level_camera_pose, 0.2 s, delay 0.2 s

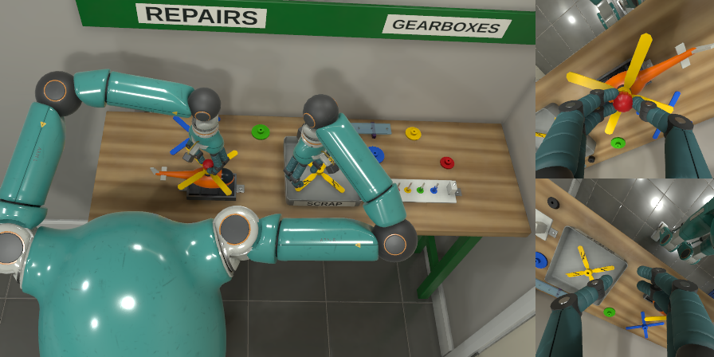R 169 1148 721, 0 100 0, -79 0 -61, 34, tips 0 -26 146, 12 25 147, -12 25 147. L -68 1219 786, 1 100 0, -83 0 55, 17, tips 0 17 144, 12 -16 145, -12 -17 146. Base. Camera 1342, 6 85 52, 100 -7 0
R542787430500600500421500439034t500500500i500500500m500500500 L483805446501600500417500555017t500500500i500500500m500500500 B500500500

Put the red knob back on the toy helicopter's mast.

Rt500499500m500501500 L483805446500600501437500578002t500475488i500520492m500524489
